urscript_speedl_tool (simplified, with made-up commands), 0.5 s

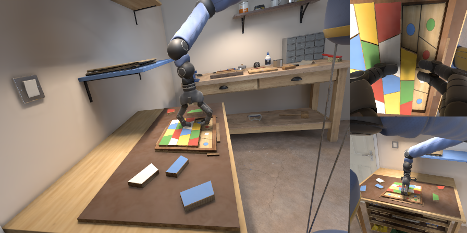R 49 343 822, 5 100 -1, 98 -6 -21, 44, tips 0 -36 159, 15 31 161, -15 31 161. Base. Camera 388, -5 32 94, 99 16 0

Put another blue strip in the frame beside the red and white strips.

speedl(in_tool([-0.103, -0.012, -0.030, 0.02, 0.00, 0.12]), a=5)
rq_move(185)
set_thumb([0.000, 0.005, -0.001])
set_index([0.000, 0.000, 0.000])
set_middle([0.000, 0.000, 0.000])
set_base([0.000, 0.000, 0.002])
